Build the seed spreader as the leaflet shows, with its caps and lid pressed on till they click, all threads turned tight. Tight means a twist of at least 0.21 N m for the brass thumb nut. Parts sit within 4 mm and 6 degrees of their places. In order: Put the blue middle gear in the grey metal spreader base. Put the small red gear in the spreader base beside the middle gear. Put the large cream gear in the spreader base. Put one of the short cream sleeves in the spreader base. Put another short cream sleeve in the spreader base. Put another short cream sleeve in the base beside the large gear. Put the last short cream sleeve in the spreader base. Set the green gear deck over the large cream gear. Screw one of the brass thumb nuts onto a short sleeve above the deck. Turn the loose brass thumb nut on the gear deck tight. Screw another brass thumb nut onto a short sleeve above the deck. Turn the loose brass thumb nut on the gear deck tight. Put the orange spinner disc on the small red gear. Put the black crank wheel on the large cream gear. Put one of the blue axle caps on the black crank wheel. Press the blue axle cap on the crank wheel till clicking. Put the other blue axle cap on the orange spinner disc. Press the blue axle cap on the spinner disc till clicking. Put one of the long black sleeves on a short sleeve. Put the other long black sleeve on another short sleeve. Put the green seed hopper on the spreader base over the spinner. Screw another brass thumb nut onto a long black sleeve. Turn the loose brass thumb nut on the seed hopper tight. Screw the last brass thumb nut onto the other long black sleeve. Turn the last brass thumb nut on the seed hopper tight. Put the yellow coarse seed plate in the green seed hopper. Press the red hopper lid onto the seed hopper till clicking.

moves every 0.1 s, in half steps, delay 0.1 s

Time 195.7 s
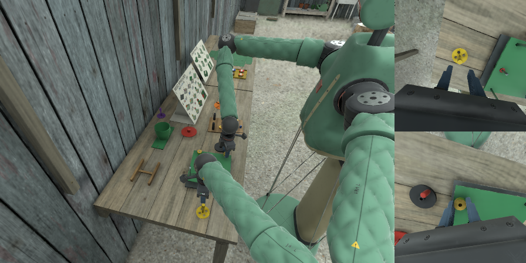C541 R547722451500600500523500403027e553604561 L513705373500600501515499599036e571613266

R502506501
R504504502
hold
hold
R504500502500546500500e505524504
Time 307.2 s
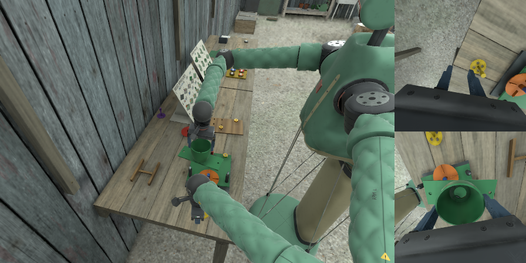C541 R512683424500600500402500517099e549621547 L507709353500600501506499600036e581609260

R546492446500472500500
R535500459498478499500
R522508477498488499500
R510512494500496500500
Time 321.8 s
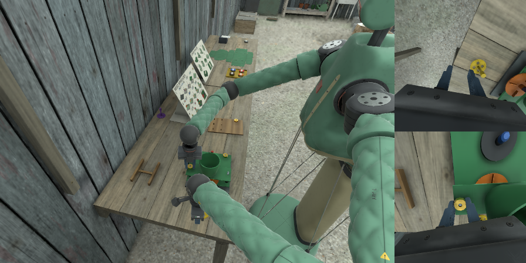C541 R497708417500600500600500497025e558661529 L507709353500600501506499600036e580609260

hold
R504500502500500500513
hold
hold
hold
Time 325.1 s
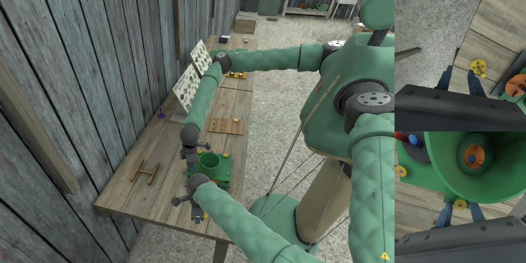C541 R497708417500600500541500409038e543619531 L507709353500600501506499600036e580609260

R504496502500472500500
hold
hold
hold
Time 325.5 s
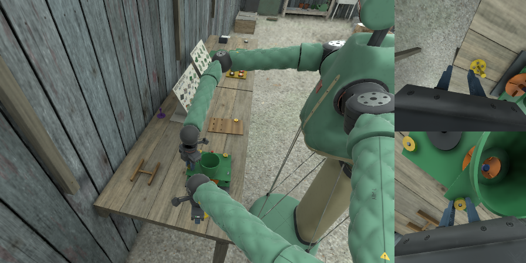C541 R497708417500600500567500426025e543617530 L507709353500600501506499600036e580609260

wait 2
R502498501500546500500
R502498501499590502500
R502498501499608502500e503528493
R502498501500610500500
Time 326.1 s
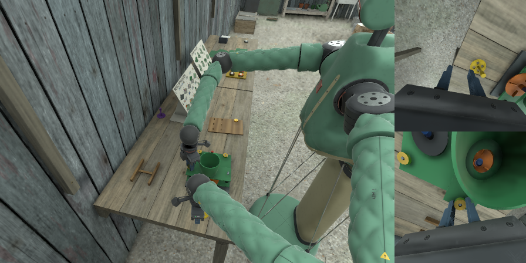C541 R497708417500600500541500409025e543619531 L507709353500600501506499600036e580609260

R502498501499612502500e503526490
R502498501499612502500
R502498501500614500500e503526490
R502498501500616500500
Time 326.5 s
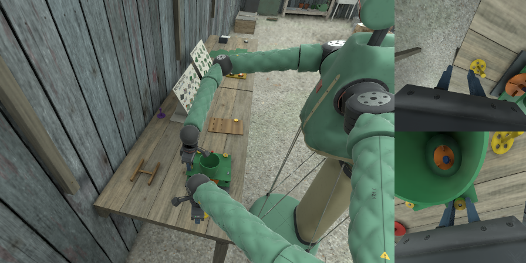C541 R497708417500600500462500408025e544623532 L507709353500600501506499600036e580609260

R502498501499614502500
R502498501499614502500e504528491
R502498501500616500500
R502498501500614500500
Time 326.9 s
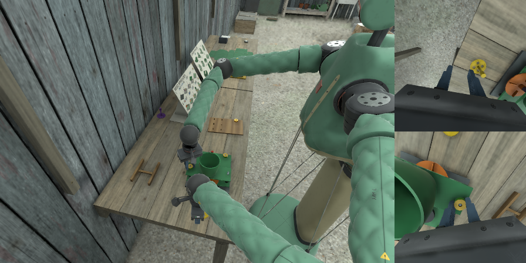C541 R497708417500600500405500468025e545628532 L507709353500600501506499600036e580609260

R502498501499614502500e507534490
R502498501500614500500
R502498501500616500500
R502498501499614502500e508534488
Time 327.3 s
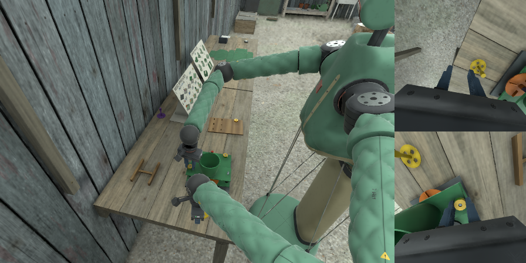C541 R497708417500600500413500550025e547634533 L507709353500600501506499600036e580609260

R502498501500616500500
R502498501500614500500
R502498501499614502500e510538485
R502498501500614500500
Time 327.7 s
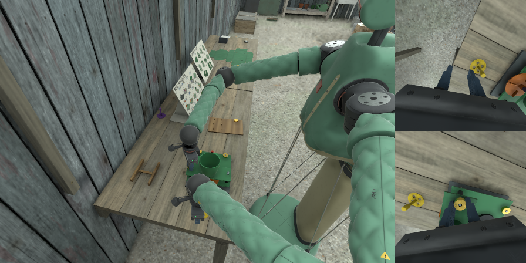C541 R497708417500600500480500598025e550642532 L507709353500600501506499600036e580609260

R502498501500614500500
R502498501500616500500e513544482
R502498501500614500500
R502498501500614500500
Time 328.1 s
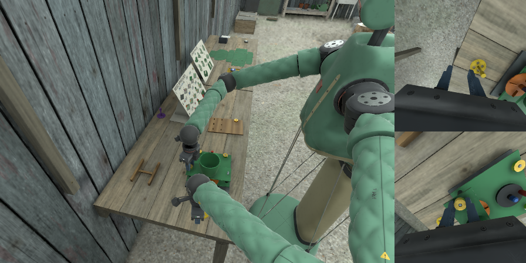C541 R497708417500600500560500580025e553650532 L507709353500600501506499600036e580609260

R502498501500614500500e516544476
R503498499500610500500
R503498499500578500500
R503498499500532500500
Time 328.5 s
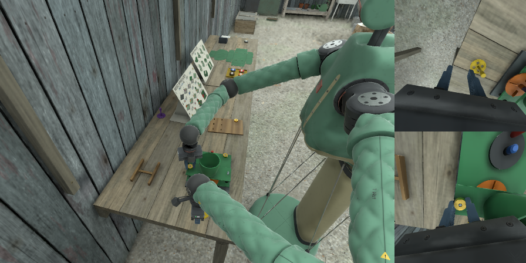C541 R497708417500600500600500509025e557659529 L507709353500600501506499600036e580608260

hold
R502498501500500500500
R502498501500500500513
hold
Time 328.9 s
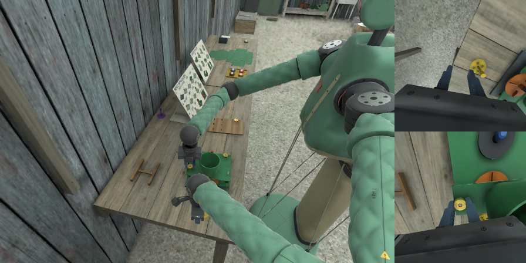C541 R497708417500600500600500494025e558662529 L507709353500600501506499600036e580609260

hold
hold
R504496502500496500500
R504496502500462500500e487478496
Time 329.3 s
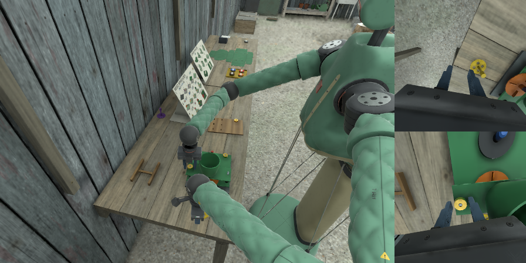C541 R497709417500600500600500495038e558662528 L507709353500600501506499600036e580609260

R504496502500416500500
R502494501499390502500
R504496502500384500500e478454500
R504496502500386500500
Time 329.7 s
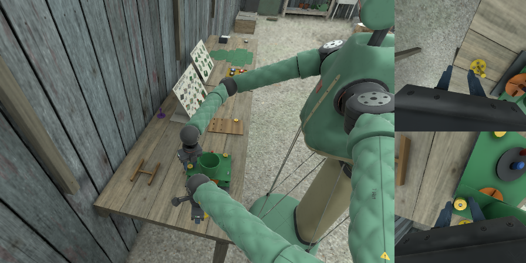C541 R497708417500600500585500553038e555655530 L507709353500600501506499600036e580609260

R502496501500386500500e478456494
R502496501500386500500
R502496501500384500500
R504496502500384500500e483464490
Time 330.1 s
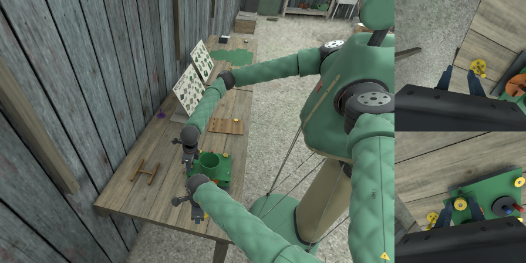C541 R497708417499600500517500598038e551646532 L507709353500600501506499600036e580609260

R504496502500384500500
R502496501500386500500
R504498502501386498500e486470487
R502496501500384500500
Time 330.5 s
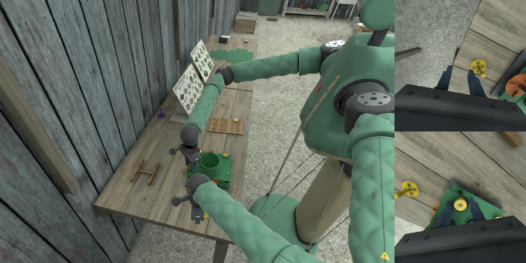C541 R497709417500600500438500578038e549638533 L507709353500600501506499600036e580609260

R502496501500384500500
R504496502500386500500e489474486
R504496502500384500500
R502496501500386500500
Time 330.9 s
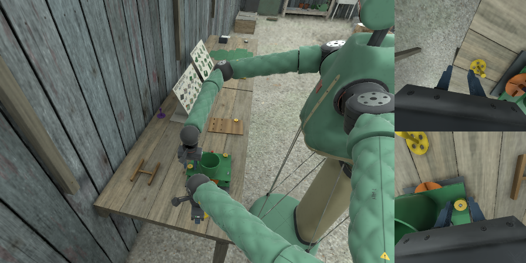C541 R497708417500600500400500504038e546631533 L507709353500600501506499600036e580609260

R504498502500386500500e490480484
R502494501500386500500
R502496501500388500500
R504496502500386500500e493484483
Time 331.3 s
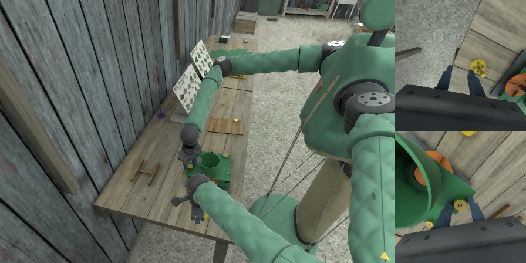C541 R498708417500600500430500428038e545625532 L507709353500600501506499600036e580609260

R503496504500386500500
R502496501500386500500e493484483
R502498501500390500500
R501496503500390500500e495490487
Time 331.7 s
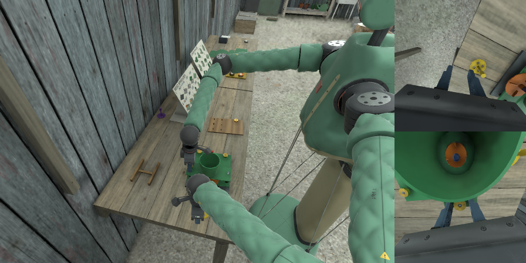C541 R497708417500600500506500400038e544621531 L507709353500600501506499600036e580609260

R504498502500390500462
R504496502500418500500e495492487
R504498502500464500500
R502496501
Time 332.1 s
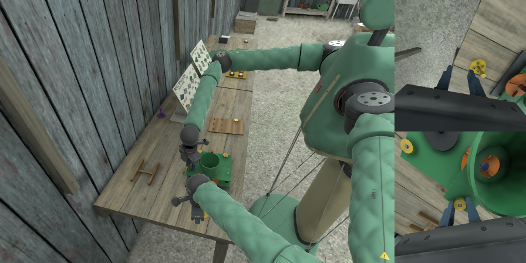C541 R497708417500600500566500425025e543618530 L507709353500600501506499600036e580609260

hold
hold
R502496501500544500500
R502496501499588502500e502522492
R502496501499610502500
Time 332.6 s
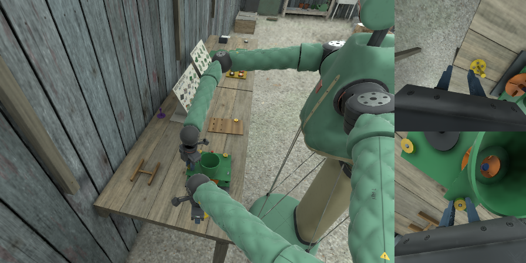C541 R497708417500600501558500419025e543618530 L507709353500600501506499600036e580609260

R502496501500612500500e503524493
R502496501499614502500
R502496501499614502500e503526490
R502496501500616500500
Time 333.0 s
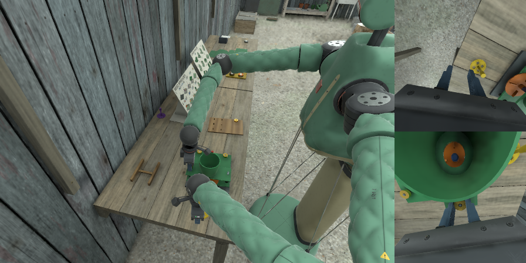C541 R497709417500600500482500402025e544622531 L507709353500600501506499600036e580608260

R502496501499616502500e504530491
R502496501499614502500
R502496501500614500500e504528491
R502496501499614502500
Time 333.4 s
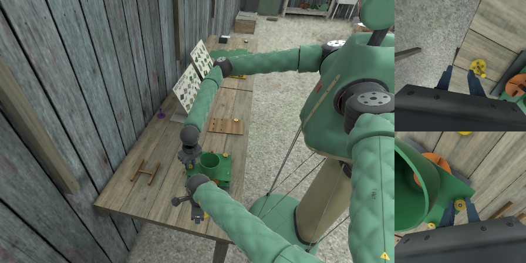C541 R497709417500600500414500449025e545627532 L507709353500600501506499600036e580608260

R502496501499614502500e505530489
R502496501500616500500
R502496501499614502500
R502496501499616502500e506534487
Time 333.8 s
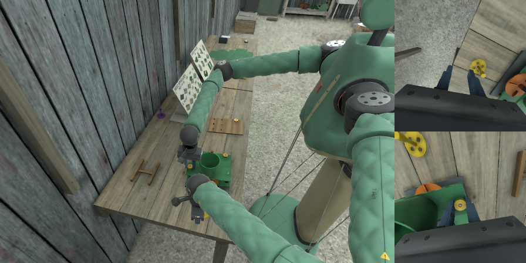C541 R497709417500600500405500530025e547632532 L507709353500600501506499600036e580608260

R502496501500618500500
R503496499500614500500
R504496500500616500500e509536486
R504496500500616500500
